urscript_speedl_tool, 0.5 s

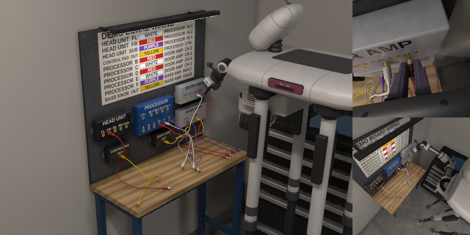R 152 820 2385, -44 79 42, 70 1 71, 11. Camera 1117, 0 38 93, 100 0 0

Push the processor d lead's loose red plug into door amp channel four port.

speedl(in_tool([-0.004, 0.000, -0.004, 0.00, -0.03, 0.00]), a=5)
rq_move(195)
